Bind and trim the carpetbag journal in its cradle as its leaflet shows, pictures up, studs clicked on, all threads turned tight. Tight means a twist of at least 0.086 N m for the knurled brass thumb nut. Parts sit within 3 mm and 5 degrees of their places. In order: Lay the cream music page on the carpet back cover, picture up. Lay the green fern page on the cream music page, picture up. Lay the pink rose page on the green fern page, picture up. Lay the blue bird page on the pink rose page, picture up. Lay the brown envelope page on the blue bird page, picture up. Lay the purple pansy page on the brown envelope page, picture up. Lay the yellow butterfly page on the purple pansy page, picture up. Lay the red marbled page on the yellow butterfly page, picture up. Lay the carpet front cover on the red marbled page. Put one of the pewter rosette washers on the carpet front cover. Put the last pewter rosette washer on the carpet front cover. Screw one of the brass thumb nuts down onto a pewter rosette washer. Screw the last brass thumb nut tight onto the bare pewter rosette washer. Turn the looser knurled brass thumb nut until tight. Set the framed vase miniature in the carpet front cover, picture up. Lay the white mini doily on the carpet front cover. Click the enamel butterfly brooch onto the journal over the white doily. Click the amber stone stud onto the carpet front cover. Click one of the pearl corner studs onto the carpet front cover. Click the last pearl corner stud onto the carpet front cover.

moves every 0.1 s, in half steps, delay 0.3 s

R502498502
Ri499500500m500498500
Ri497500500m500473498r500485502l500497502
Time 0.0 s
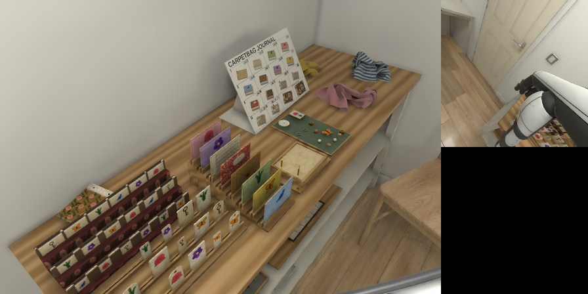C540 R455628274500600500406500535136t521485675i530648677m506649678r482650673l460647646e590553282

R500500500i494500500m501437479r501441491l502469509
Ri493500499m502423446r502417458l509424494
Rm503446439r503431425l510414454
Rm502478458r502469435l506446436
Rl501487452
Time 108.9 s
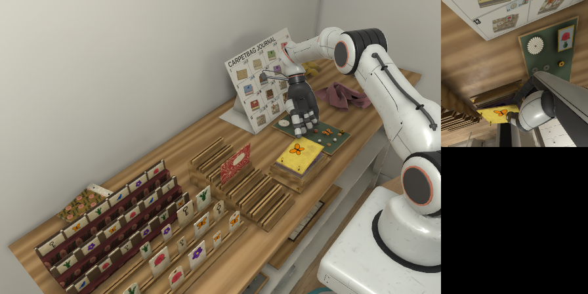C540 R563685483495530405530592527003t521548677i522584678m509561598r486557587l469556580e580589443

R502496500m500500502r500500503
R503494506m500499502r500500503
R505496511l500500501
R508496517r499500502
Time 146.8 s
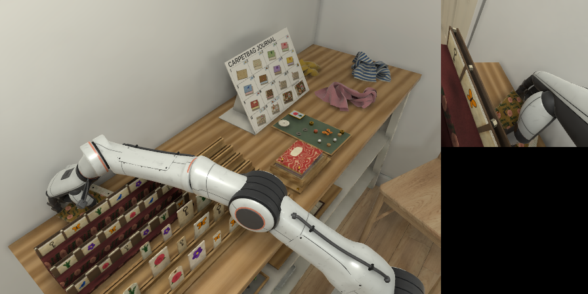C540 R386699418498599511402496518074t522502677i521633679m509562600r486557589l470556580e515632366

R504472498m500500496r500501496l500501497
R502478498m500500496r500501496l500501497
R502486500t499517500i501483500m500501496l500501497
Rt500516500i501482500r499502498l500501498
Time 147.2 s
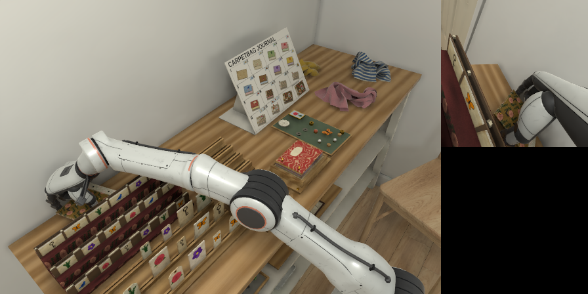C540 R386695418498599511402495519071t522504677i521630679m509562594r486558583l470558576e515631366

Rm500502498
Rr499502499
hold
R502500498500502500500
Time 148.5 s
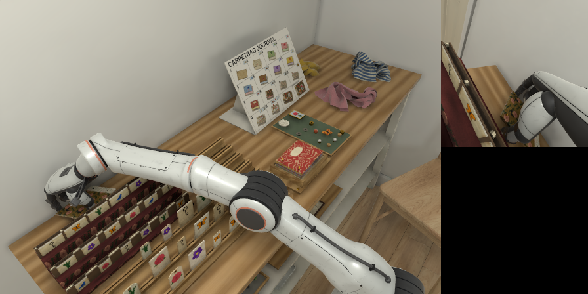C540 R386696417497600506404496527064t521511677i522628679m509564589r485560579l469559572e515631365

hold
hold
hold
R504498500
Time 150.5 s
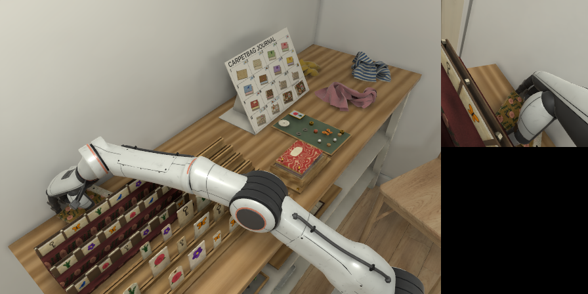C540 R386699416497600504404496529081t521497677i521638678m509561601r486557587l469556580e515631365

hold
hold
Rl501500501
hold
hold
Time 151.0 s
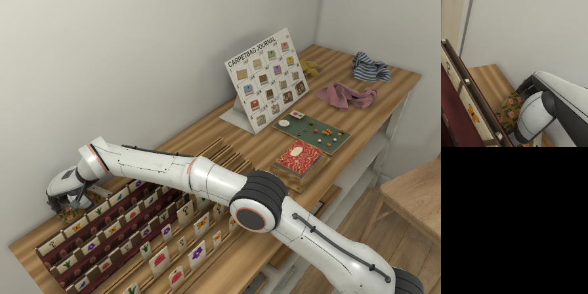C540 R386699416497600504404496529080t521497677i521635678m509562605r486557594l469556584e515631365

hold
R502496502
R504496504502500498500
R505496509504502498500
R507496511504502496500
R509494513502502496500
R509496511502502496500
R507496509504502496500
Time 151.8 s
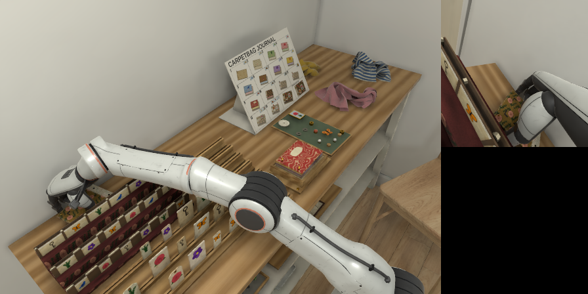C540 R386699417498600506405496530080t521497677i521635678m509562605r486557594l470555584e515631365

R506496505
R504496502
hold
hold
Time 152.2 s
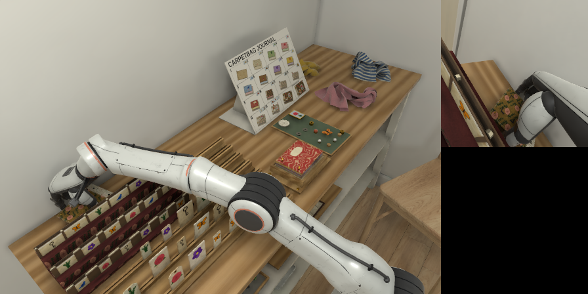C540 R387698420501600508405499531080t521497677i521635678m509562605r486557594l470555584e514633365

hold
Rt500505500i500496500
hold
Rt500505500i500496500
Rt500501500i500501500
Rt500504501i500497501m500500499r500500499l500500499
Rt500508501i500492501m500500495r500500496l500500496
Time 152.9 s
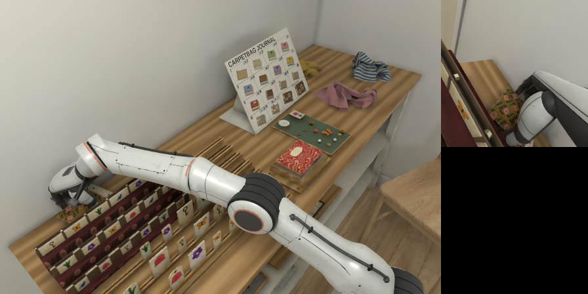C540 R388698420502600509405499531075t521501677i521632678m509562605r486557594l470555584e514633365

Rt500509501l501501496
Rm500500495r500500496l501501496
Rm500500496r500500496l501501496
Rm500500496r500500496
Rm500500496r500501496l500501497
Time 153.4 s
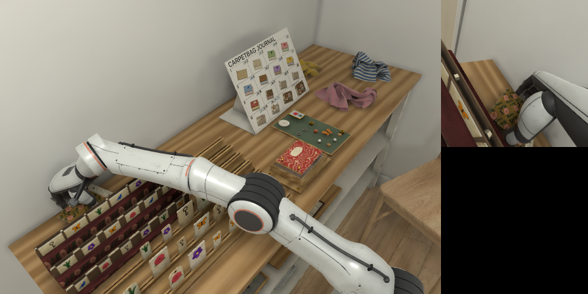C540 R388698420502600509405499531073t521502677i521631679m509562601r486557590l470556581e514633365

Rm500500496r500501496l500501497
Rm500500496r500501496l500501497
Rm500500496r500501496l500501497
hold
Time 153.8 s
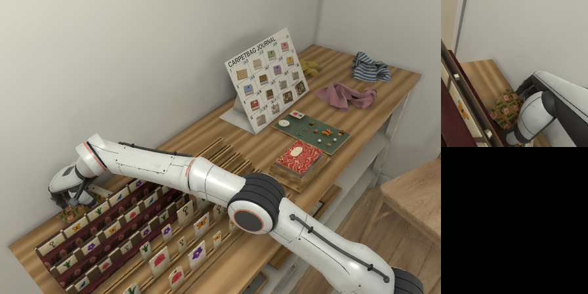C540 R388698420502600509405499531073t521502677i521631678m509562595r486558585l470557576e514633365

Rm500501497r499502498l500501498
Rt500513501i501488501m500502499r499502499l500501500
Rt500520500i501481501
Rt500521500m500501500r500501499
R504494500t501520500i501480501l501500500
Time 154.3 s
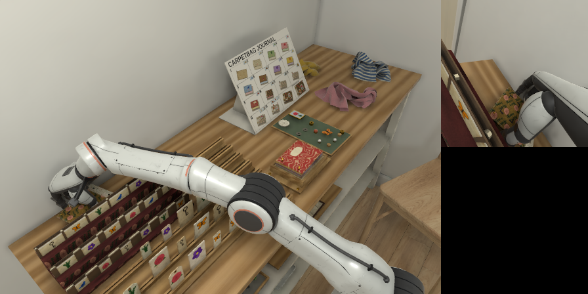C540 R388698420502600509405499531073t521502677i521631678m509562590r486559581l469559573e514633365

R504488498r500501499
R504482498m500500499
R504480498
R504484498
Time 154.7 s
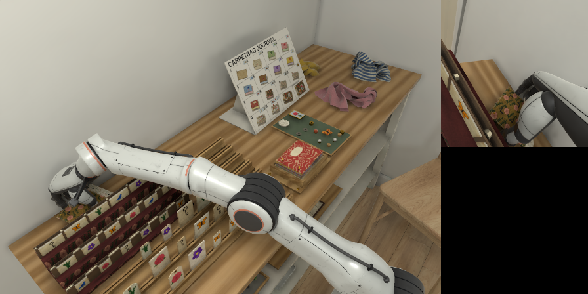C540 R388698420502600509405499531072t521504677i521631679m509564590r486561580l469560573e514633365

R504488498
hold
hold
hold
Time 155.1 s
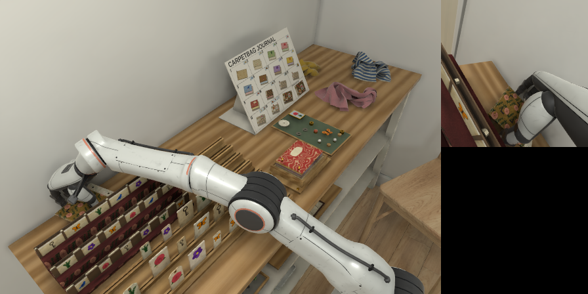C540 R388695420501600509405499531072t521504677i521631679m509564589r486561580l469560573e514632365

hold
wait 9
R504492500t502523500i501477500
R504488500t502526500i501474500
R506480503t502527499i501473500l500500499
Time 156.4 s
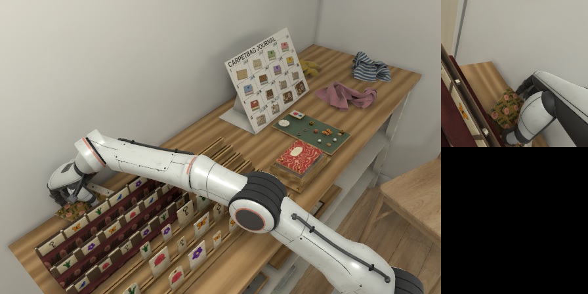C540 R388694420502600509405499531072t521504677i521631679m509564589r486561580l469560573e514632365

R510476505
R513466509
R517462512
R520458518
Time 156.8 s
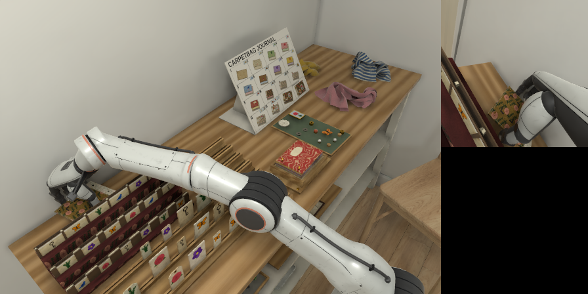C540 R389692420501600509405499531072t522504677i521630678m509564589r486561580l469560572e515631365

R526454525
R531450529
R533450529
R533450533
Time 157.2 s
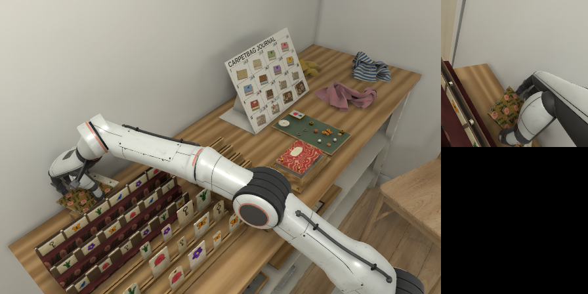C540 R392684423501600509405499531072t522504677i521630678m509564589r486561579l469560572e517629366

R535448533
R543452530
R551456529
R562462528498504498500
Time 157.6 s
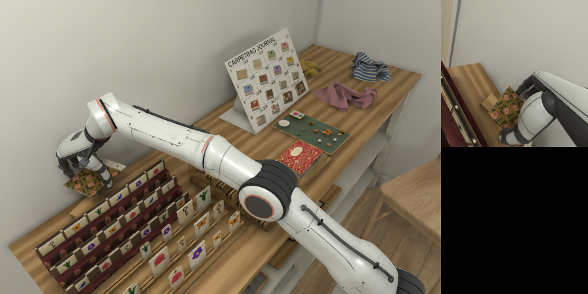C540 R399673430501600509405498531072t522504677i521630678m509564589r486561579l469560572e520627368

R571468531496510496500
R579478532495520493500
R587484536493530491500
R589490539491540489500
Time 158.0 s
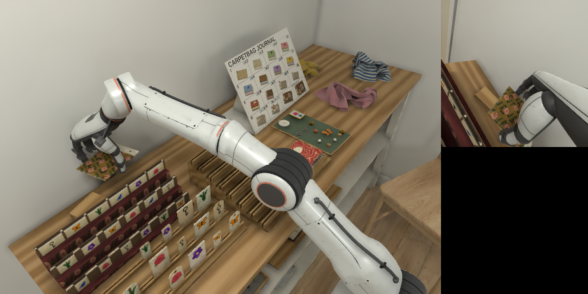C540 R410664437502600508406499533072t522504677i521630678m509564589r486561579l469560572e526620370

R588494543489546487500
R590498543489550485500
R591500541489552485500t500527500i502473500
R589500539493552485500
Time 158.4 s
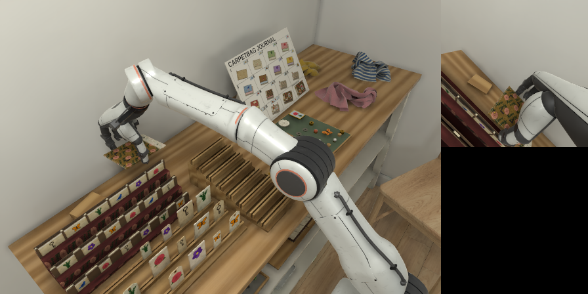C540 R429662444508600500417507555072t522504677i521630678m509564589r486561579l469560572e535612369

R589498537495552485500
R591500537495552487500
R591504535495552487500
R589504533497552488500
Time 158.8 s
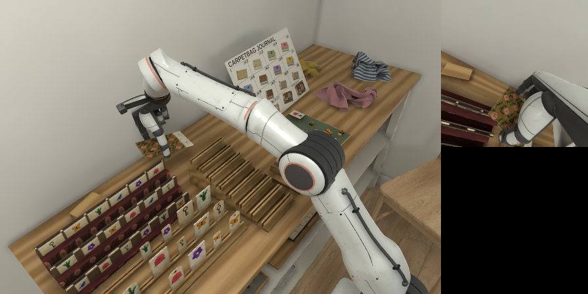C540 R448662453514598488445518582072t521504677i521630678m509564589r486561579l469560572e539610370

R589504533497552488500
R589504531497552488500
R590506529499554488500
R586508524501552488500
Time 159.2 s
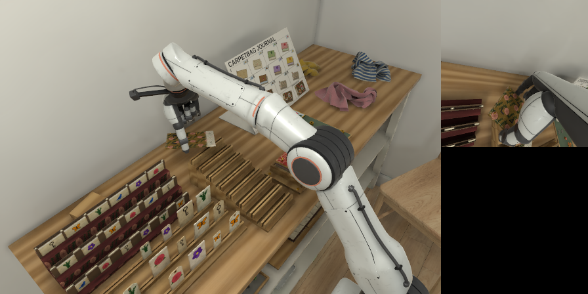C540 R468662459514597479483523596072t521504677i521630678m509564589r486561579l469560572e543608371

R586510522501552488500
R588510523499552488500
R588510521499554490500t502528500
R585512518501552490500
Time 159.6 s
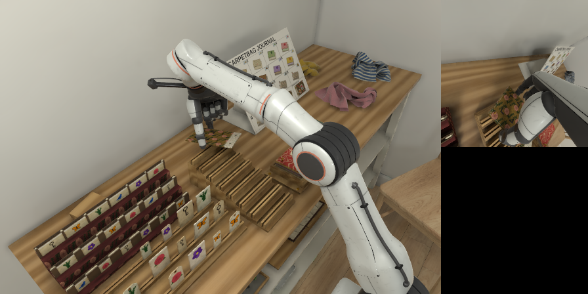C540 R486664465510596474523524594072t521504677i521630678m509564589r486561579l469560572e546608373

R583514514503552488500
R585514512503552488500
R585516512501552490500
R583516510501552490500
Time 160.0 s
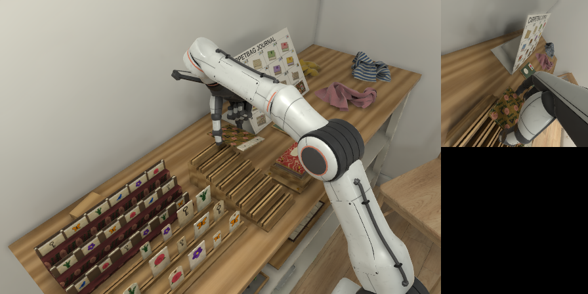C540 R505666469503596472559521578072t521504677i521630678m509564589r486561579l469560572e549608377

R584516508503554488500
R582516506503552488500
R582516506503552490500
R582518506503552490500
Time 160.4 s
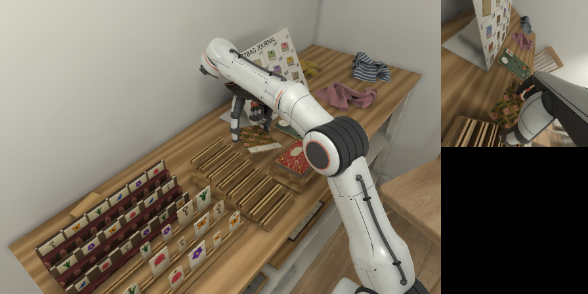C540 R523670472497596474586516548072t521504677i521630678m509564589r486561579l469560572e553609380

R582518504503554488500
R580520504503554488500
R580518502505552488500
R580518502505552488500
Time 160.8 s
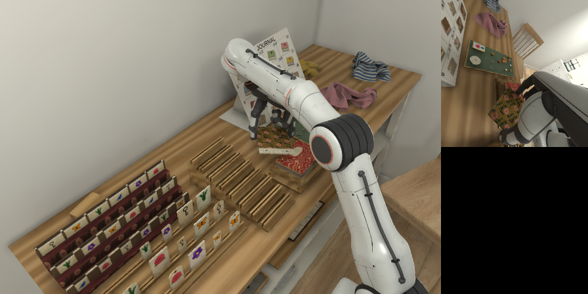C540 R540673473493598479599509511072t521504677i521630678m509564589r486561579l469560572e557610385

R578518499503552488500
R568518501503544490500
R556516499503538492500
R542512498503528494500
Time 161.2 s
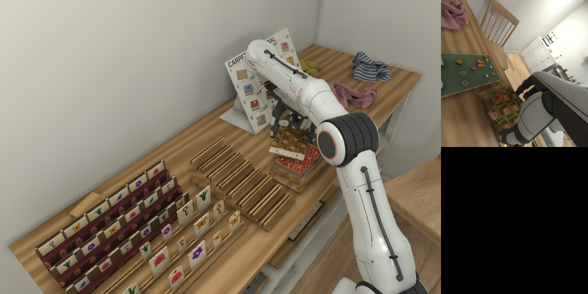C540 R558677474493599486596502471072t521504677i521630678m509564589r486561579l469560572e562612390

R526506497500518496500
R513502495500508496500
Rt503528499
hold
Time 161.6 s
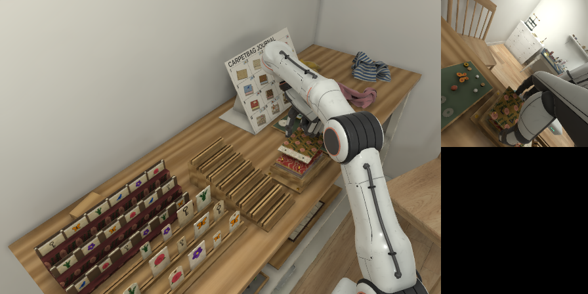C540 R569680475495599490585499448072t521504677i521630678m509564589r486561579l469560572e567615394

R500498498
hold
hold
hold
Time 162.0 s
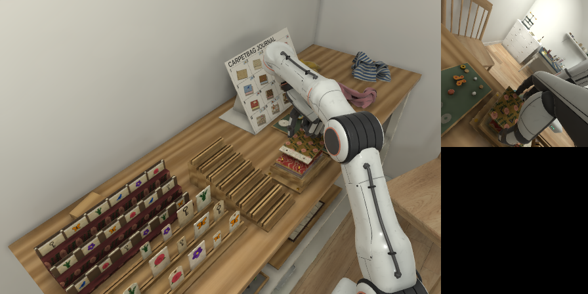C540 R570680475496599490584498446072t523504677i521630678m509564589r486561579l469560572e567615394

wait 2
R497500494
R493502489498500502500
R490506483
R488508481498500502500
R487508485500500502500t500528500
R493508489
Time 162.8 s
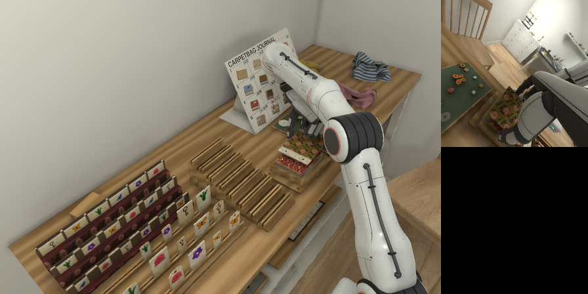C540 R569681474496599489584498446072t523504677i521630678m509564589r486561579l469560572e567615394

R499508494
R500508496
R500508498
R500508498
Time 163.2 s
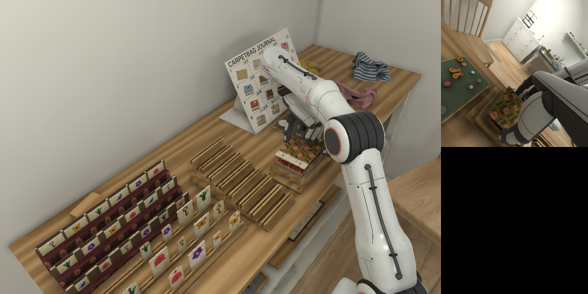C540 R566683471495599489584499446072t522504677i521630678m509564589r486561579l469560572e566613392

R502506498
R502504498
hold
hold
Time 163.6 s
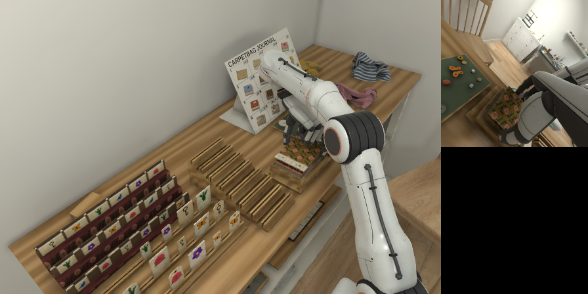C540 R566686471495599489584499446072t522504677i521630678m509564589r486561579l469560572e566613392

hold
R500498498
hold
R498498496
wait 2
R500498498
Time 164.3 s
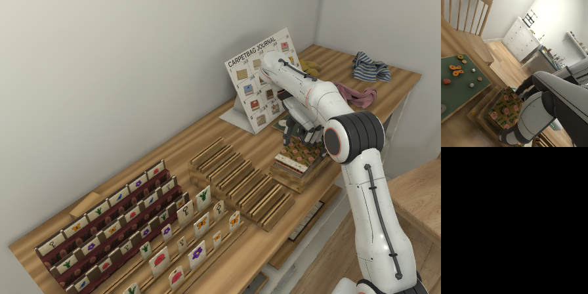C540 R566687471494599489584499446072t522504677i521630678m509564589r486561579l469560572e566614392

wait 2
R500500498
R500504498498500502500
R500508498
R502508498498500502500
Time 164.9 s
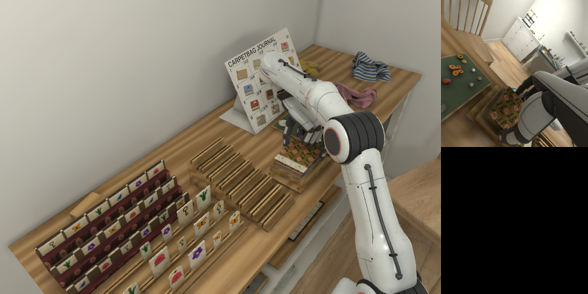C540 R566687471494599489584499446072t522504677i521630678m509564589r486561579l469560572e566613392

R502506498498500502500
R500504498
R500502498500500502500
hold
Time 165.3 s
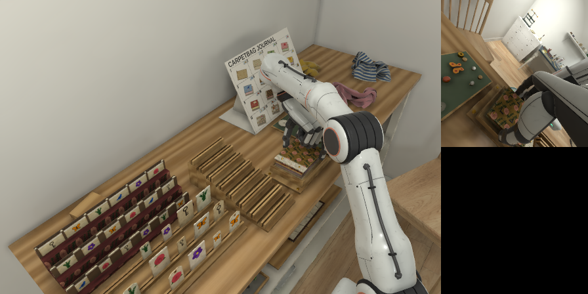C540 R566689471493599487584499446072t522504677i521630678m509564589r486561579l469560572e566614393

hold
hold
hold
hold
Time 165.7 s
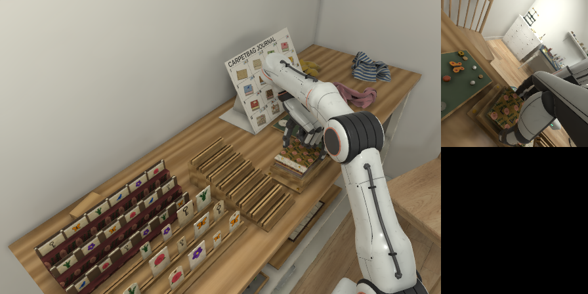C540 R566689471492599487584500446072t521504677i521630678m509564589r486561579l469560572e567614394

hold
R500502498
hold
hold
R498502496
Rt503528499
R500504496
R502504496
hold
R500502498
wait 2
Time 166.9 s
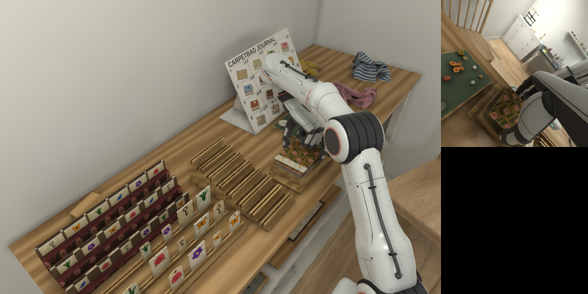C540 R566689471492599487584500446072t522504677i521630678m509564589r486561579l469560572e567614393

hold
R500500498
hold
R500502500
hold
R498498498
R498500496
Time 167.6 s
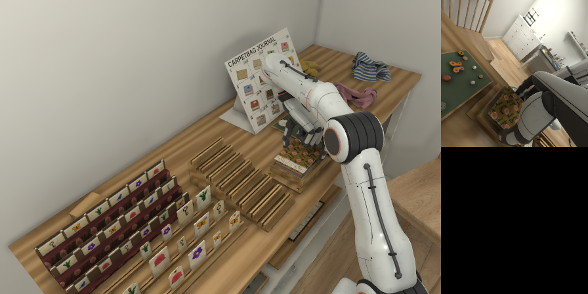C540 R566689471492599487584499446072t522504677i521630678m509564589r486561579l469560572e567615394

R499500494
R503500494
hold
R502500498
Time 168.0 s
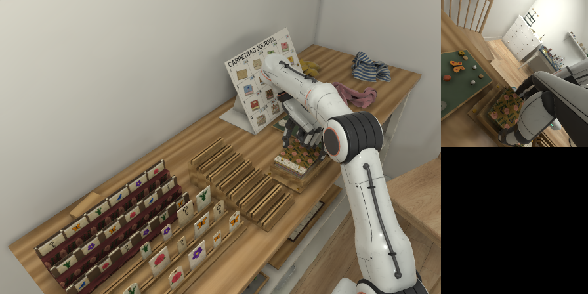C540 R566689471492599487584499446072t523504677i521630678m509564589r486561579l469560572e566615394

R500498500
Rt500528500
hold
hold
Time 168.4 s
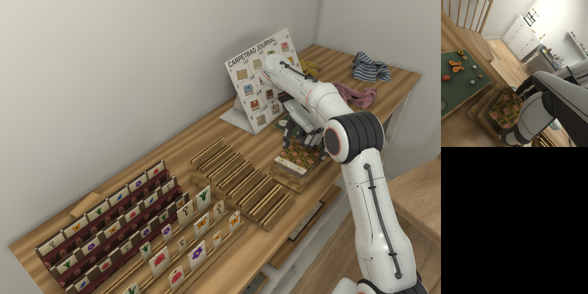C540 R566689470492599487584499446072t523504677i521630678m509564589r486561579l469560572e567614393

Rt500514501i500487501
Rt501500500i500501500
Rt500499500
Rt500499500i500501500
Rt500498500i500501500
Rt500498500i500502500
Rt500491500i500509500m500499506r500497504l501498505
Rt499491500i500507501m500499508r500496505
Ri500506500m500499508r500499507l501497508
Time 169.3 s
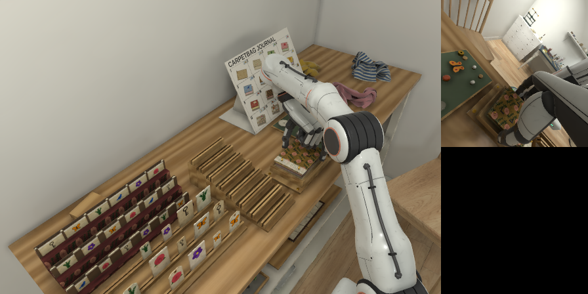C540 R566689471492599487584499446077t522500677i521633678m509564589r486561579l469560572e567614394

Rm500500509r500499505l500499505
R500492498m500499508l500500504
R500480498r500500503l501500502
R500462498m500500503r500500503l501500502
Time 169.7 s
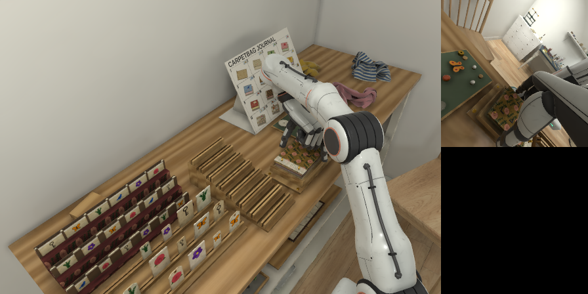C540 R566689471492599487584499446089t521491677i521641679m509562598r486558586l469556579e567614394

R500446498r500500503l501500502
R500444498r500500503l500500502
R502456498r500500503l500499502
R502476496
